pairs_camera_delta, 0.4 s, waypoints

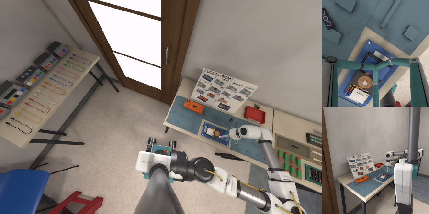R 534 252 918, 0 35 94, -36 87 -33, 0, tips 0 -3 164, 5 3 164, -4 4 165. Base. Camera 952, 0 -36 -93

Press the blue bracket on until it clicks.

position x=+0 y=-4 z=-9 rotation rx=-0.5 ry=-0.1 rz=+0.1 grip=+10 thumb thumb_x=+0 thumb_y=-11 thumb_z=+3 index index_x=+7 index_y=+4 index_z=+2 middle middle_x=-8 middle_y=+3 middle_z=+2 | base forward=+0 left=+1 turn_left=+0.0
